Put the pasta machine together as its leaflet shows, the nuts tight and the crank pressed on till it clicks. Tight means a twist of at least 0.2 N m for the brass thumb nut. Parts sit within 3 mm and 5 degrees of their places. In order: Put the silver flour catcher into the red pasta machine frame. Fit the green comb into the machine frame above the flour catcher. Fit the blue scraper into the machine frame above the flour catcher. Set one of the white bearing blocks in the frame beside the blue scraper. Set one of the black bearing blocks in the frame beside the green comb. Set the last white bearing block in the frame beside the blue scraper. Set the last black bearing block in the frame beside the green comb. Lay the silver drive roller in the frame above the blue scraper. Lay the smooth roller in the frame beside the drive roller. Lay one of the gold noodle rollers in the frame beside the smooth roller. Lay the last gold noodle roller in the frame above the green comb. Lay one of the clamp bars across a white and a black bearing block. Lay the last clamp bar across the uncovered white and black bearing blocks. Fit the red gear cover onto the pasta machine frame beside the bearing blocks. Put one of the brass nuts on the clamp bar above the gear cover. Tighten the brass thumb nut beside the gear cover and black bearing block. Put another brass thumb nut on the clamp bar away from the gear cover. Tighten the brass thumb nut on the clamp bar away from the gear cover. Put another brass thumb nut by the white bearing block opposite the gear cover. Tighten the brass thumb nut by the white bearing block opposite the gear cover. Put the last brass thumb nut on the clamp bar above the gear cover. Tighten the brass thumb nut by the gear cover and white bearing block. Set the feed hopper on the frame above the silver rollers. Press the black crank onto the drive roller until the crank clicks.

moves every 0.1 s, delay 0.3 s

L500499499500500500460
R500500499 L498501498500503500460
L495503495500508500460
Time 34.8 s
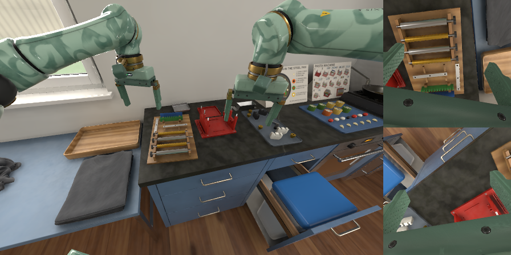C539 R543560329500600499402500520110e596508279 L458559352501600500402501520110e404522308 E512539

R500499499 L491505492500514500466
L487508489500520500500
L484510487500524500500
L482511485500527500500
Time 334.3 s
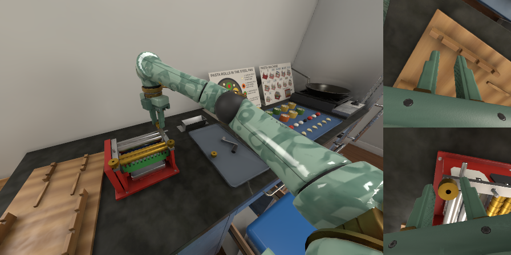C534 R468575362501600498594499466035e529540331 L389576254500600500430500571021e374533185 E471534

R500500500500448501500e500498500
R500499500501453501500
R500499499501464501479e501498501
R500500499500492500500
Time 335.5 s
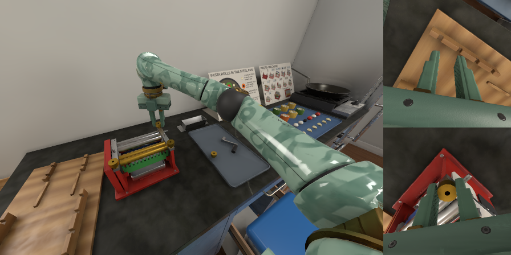C534 R468576362500600498596499473024e531536332 L389576254500600500430500571021e374533185 E471534

R499499500500553499500
R499499500500553499500
R498499500500554499500
R498499500499553499500
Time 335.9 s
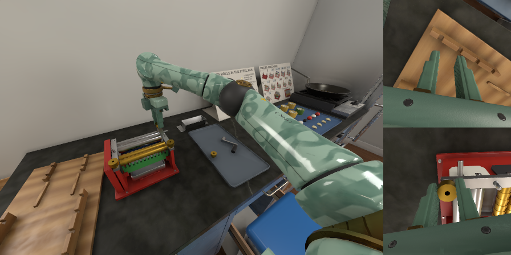C534 R468576362500600498550498413024e532532332 L389576254500600500430500571021e374533185 E471534

R498499501500553500500
R498499501500554500500e500486496
R498499501500553500500
R498499501500553500500
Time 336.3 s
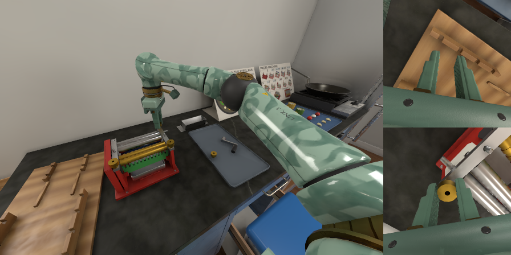C534 R468576362501600498474498403024e532527331 L389576254500600500430500571021e374533185 E471534

R498499502500553499500
R498499502500553499500
R498499502501554500500e498494499
R499499502501554500500e500498501
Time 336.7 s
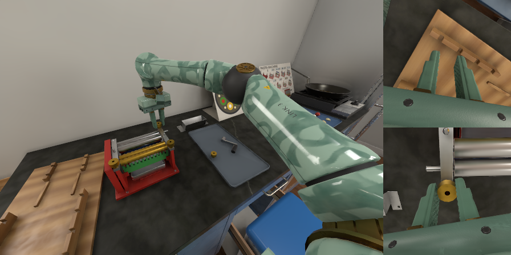C534 R468576362501600497414500449024e531522329 L389576254500600500430500571021e374533185 E471534

R499499502501552500500
R500500499500479500500e499499500
hold
hold
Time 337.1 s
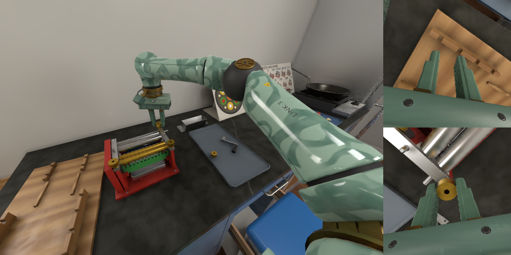C535 R468576362501600498403501522026e531520328 L389576254500600500430500571021e374532185 E471534

hold
hold
R500500499500500500511
hold
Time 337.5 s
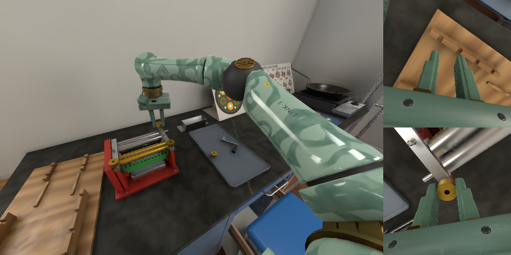C534 R468576362501600498401501486024e531520328 L389576254500600500430500571021e374533185 E471534

hold
hold
R501494500
R500486500
R504479499500497500506
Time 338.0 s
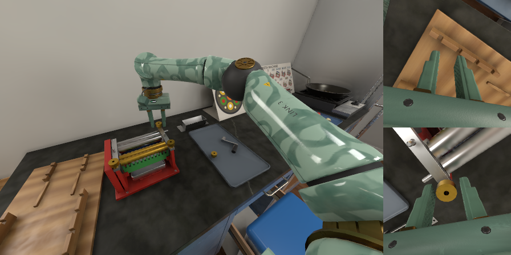C534 R468576362501600498401501486035e531520328 L389576254500600500430500571021e374533185 E471534

R510475497500491500500
R519481495500484500500
R527493493500477501500
R532504493499473501500e541508511
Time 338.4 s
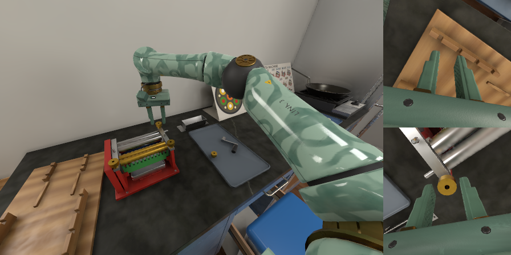C534 R469570362501600498401501483041e533517328 L389576254500600500430500571021e374533185 E471534

R534509493499472500500
R533514493500472500500
R533518492500471500500
R534521492500471499500
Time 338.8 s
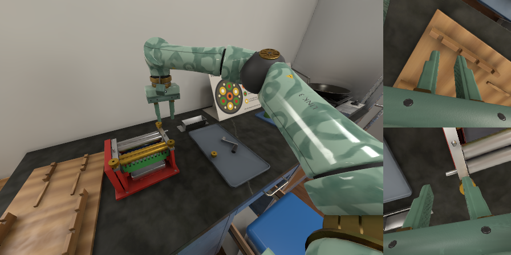C534 R480568359500600498412499452041e548518331 L389576254500600500430500571021e374533185 E471534

R534522492499471499500
R533522492499471500500
R532521493500472500500
R533521492500472500500
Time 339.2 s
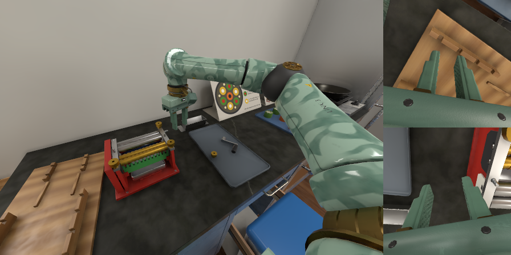C534 R494575356501600499440500420041e564526333 L389576254500600500430500571021e374533185 E471534

R533522492499472500500
R533522493499472500500
R533521493500472500500
R531519493500474500500
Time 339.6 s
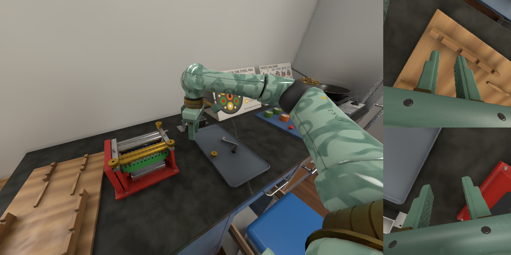C534 R508584353501600499478499403041e578535332 L389576254500600500430500571021e374533185 E471534

R527517493500477500500
R521514495500482500500
R514510496500487500500
R508505497500492500500
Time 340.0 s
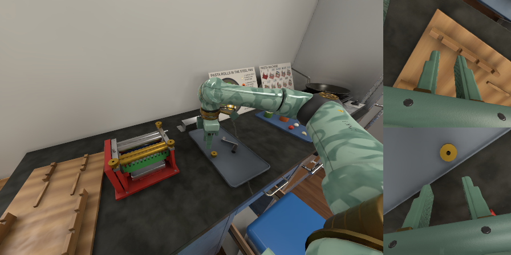C534 R521593350500600498517498401041e591542328 L389576254500600500430500571021e374533185 E471534

R504502499
hold
hold
hold
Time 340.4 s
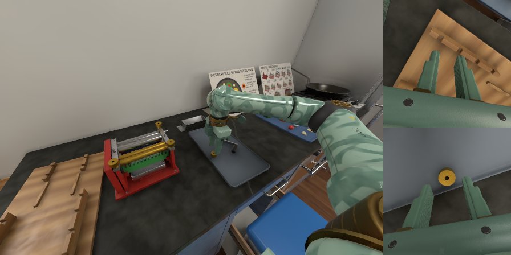C534 R526596349500600499533499406041e595544326 L389576254500600500430500571021e374533185 E471534

hold
R500508500
R500517500
R501520500
R501516500
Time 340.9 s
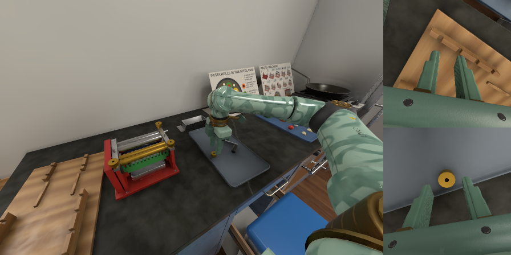C534 R527599349501600498533498406041e595545326 L389576254500600500430500571021e374533185 E471534

R501509500
R500503500
R500500499
R500500499500500499460
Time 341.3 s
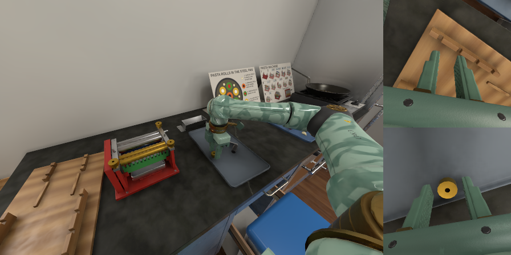C534 R527604349501600498533498406041e595547326 L389576254500600500430500571021e374533185 E471534

hold
hold
hold
hold
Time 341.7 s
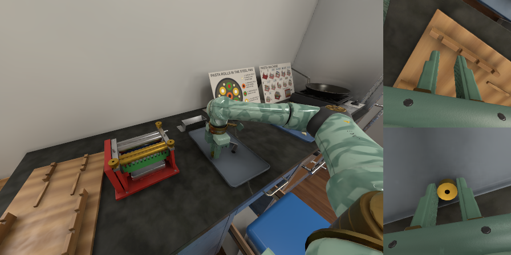C534 R527605349501600498533498406024e594547326 L389576254500600500430500571021e374533185 E471534

hold
R500492500
R500483499
R502474499
R504470497
R508470495
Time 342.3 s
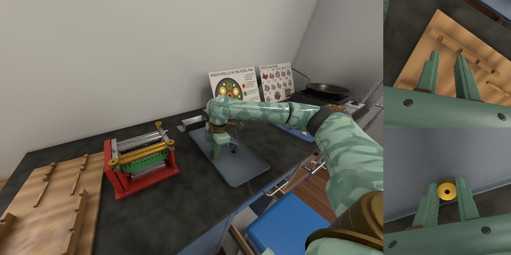C535 R527602349501600499533498406024e594546326 L389576254500600500430500571021e374533185 E471534

R511474493
R511481494
R508487495
hold
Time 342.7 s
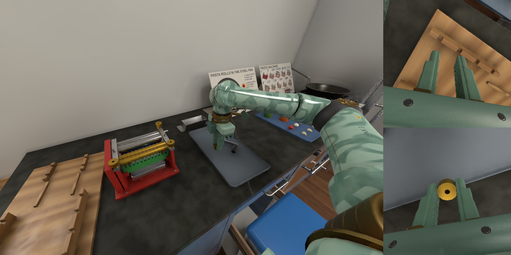C534 R530590347501600499533498406024e597542324 L389576254500600500430500571021e374533185 E471534

R501498499
hold
hold
B500500505
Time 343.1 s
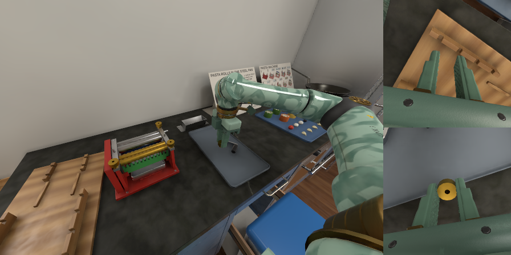C534 R532586346501600499533498406024e599540323 L389576254500600500430500571021e374533185 E471534

B500501518
B500501536
B500501551
B499502560
B499502562
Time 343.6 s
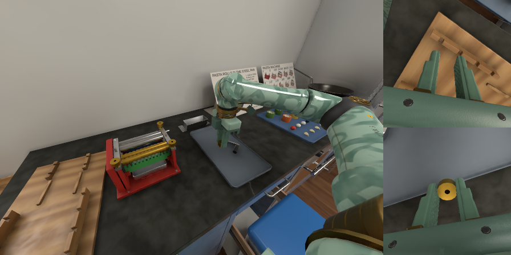C535 R531587346501600498533498406024e596540324 L389576254500600500430500571021e374532182 E471534

B500501554
B500501541
R501500501500500501500 B500501521
hold
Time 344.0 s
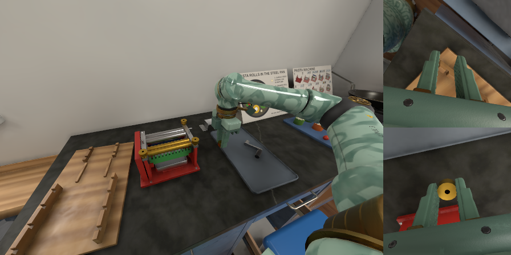C534 R532586346502600498533498406024e597540325 L389576254500600500430500571021e375533183 E471534

hold
hold
hold
R500499499
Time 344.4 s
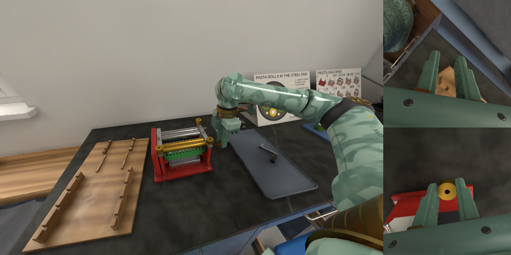C534 R531586346501600499533498406024e599540323 L389576254500600500430500571021e374533185 E471534

hold
hold
hold
R496491500500495500500
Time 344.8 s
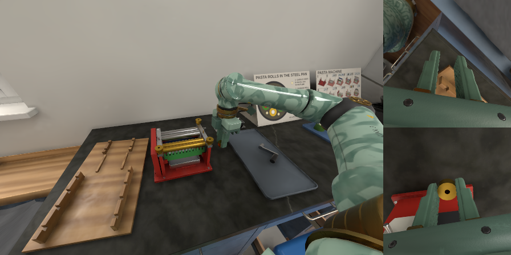C534 R531586346501600499533498406024e599540323 L389576254500600500430500571021e374533185 E471534

R492481501500490500500
R487469502500485500500
R483462503500480500500
R479462504500473500500
R475467504500468500500
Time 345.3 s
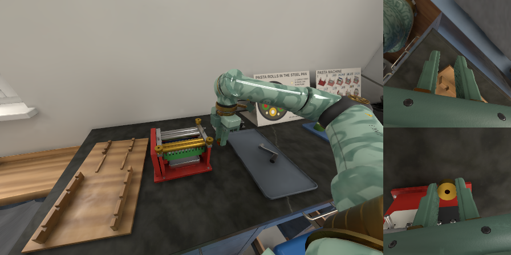C534 R529581347501600498542498409024e595538325 L389576254500600500430500571021e374533185 E471534

R471481505500465501500
R469493505500463501500
R469499506500462501500
R469500506501462501500e470503509
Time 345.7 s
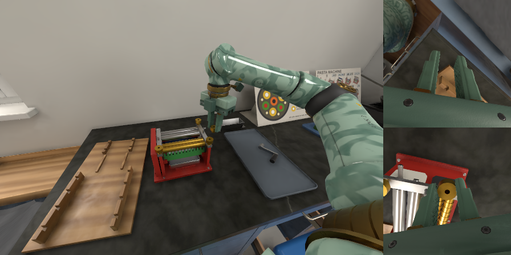C534 R520567349501600498575498434024e584532330 L389576254500600500430500571021e374533185 E471534

R469501505501462501500e471501507
R469501505501462501500e470501506
R469502506501462501500e469502505
R469502506501461501500e468504504
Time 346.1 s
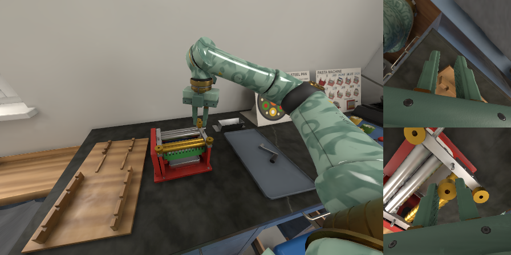C535 R506567351501600498599499483024e571533334 L389576254500600500430500571021e374533185 E471534

R468501506500461501500e468502502
R468502506500462501500e466504501
R469502506501462501500e466504500
R469502506501462501500e466506498
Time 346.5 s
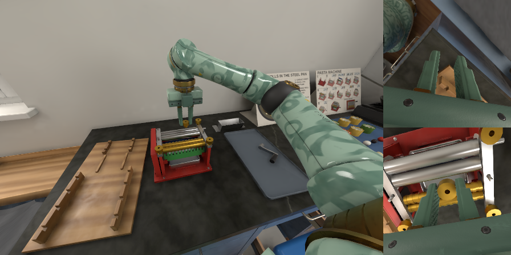C534 R493567354501600498592500539024e557534335 L389576254500600500430500571021e374533185 E471534

R469501506501461501500e466504496
R469501506501462501500e465504494
R473502505501466501500e467504494
R477503504501472501500e473502494
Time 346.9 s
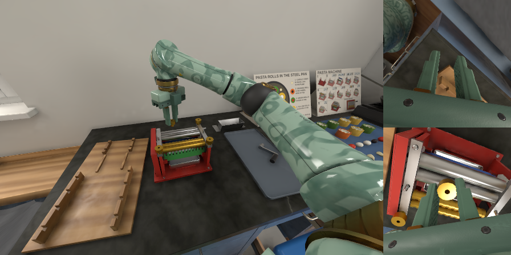C535 R478568356501600498551501586024e542536334 L389576254500600500430500571021e374532185 E471534

R486507503501482501500
R494509502501491500500
R499507501
hold
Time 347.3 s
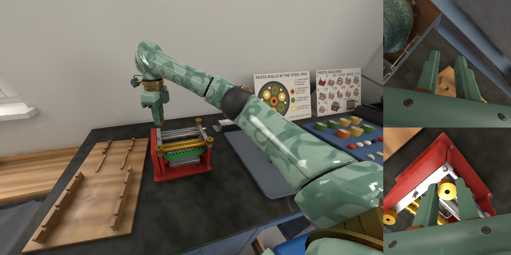C534 R469569358501600498514502599024e531537332 L389576254500600500430500571021e374532185 E471534

R500500499
hold
hold
hold
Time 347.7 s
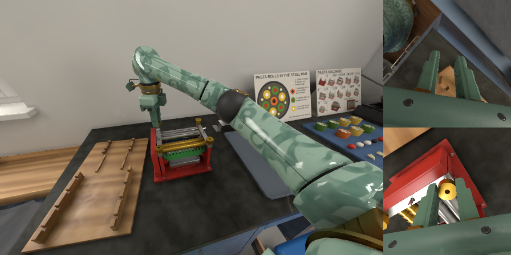C534 R468572358501600499510501600024e531538332 L389576254500600500430500571021e374532185 E471534

hold
R500500500500499500500
R499503499
R499505499501499501500
R500505499
R501505500500500500500
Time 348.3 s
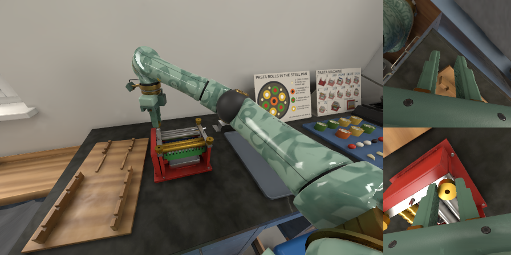C534 R468572359501600499509501600024e530539332 L389576254500600500430500571021e374532185 E471534

hold
R500500500500500500500
hold
hold
